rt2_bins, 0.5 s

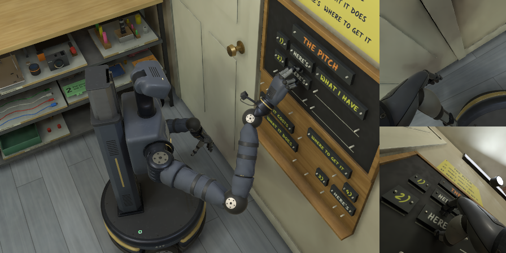R 603 -188 1102, 96 29 2, -2 -1 100, 38, tips 15 19 124, 23 72 125, 6 72 125, -10 42 56, -22 42 51. L 293 169 332, -32 -13 -94, -86 -36 35, 96, tips 15 12 123, 21 -106 124, 4 -106 125, -13 -107 122, -28 -104 102. Base. Camera 72 -1356 2207, 7 67 -73, 98 -17 -6

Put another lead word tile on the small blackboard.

0 126 128 127 128 128 128 136 126 100 136 129 144 131 128 143 132 128 128 128 128 128 128 128 128 128 128 128 128 0 128 128 128 128 128 128 128 128 128 128 128 128 128 128 128 128 128 128
